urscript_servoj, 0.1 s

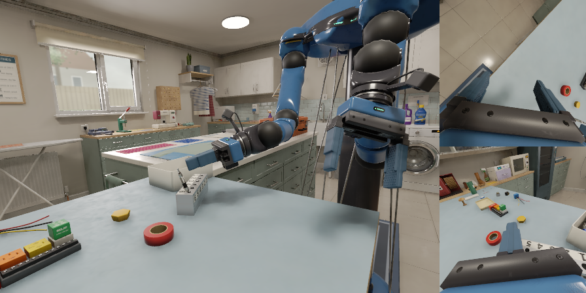R joints -47 38 55 -68 -51 -107, 685 199 128, 97 -2 -25, -2 -100 0, 0. L joints 34 10 131 1 -111 -144, 442 459 143, 42 27 -87, 87 -39 30, 94. Torso joints 695. Camera 775 722 256, -30 -94 -17, -95 31 -4
servoj([-0.8219, 0.6647, 0.9672, -1.1852, -0.8924, -1.8722]) # right
rq_move(255) # right
servoj([0.5988, 0.1671, 2.2930, 0.0152, -1.9402, -2.5153]) # left
rq_move(0) # left
set_torso([0.695])

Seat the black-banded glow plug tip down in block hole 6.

servoj([-0.8208, 0.6840, 0.9645, -1.1088, -0.9313, -1.9214]) # right
rq_move(184) # right
